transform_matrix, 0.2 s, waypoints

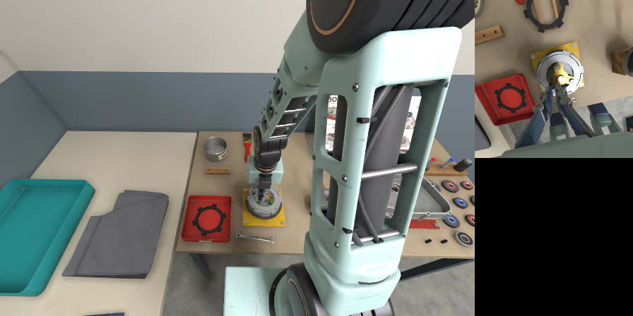R 344 67 126, 0 0 -100, 0 -100 0, 9. Base. Camera -4 136 752, 63 1 -77, 2 -100 0
matrix: 1.000 0.004 0.001 0.344 0.004 -1.000 -0.001 0.067 0.001 0.001 -1.000 0.126; gripper: 0.009
base: 0.000 0.000 0.000

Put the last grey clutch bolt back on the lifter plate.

matrix: 1.000 0.004 0.001 0.344 0.004 -1.000 -0.001 0.067 0.001 0.001 -1.000 0.122; gripper: 0.005
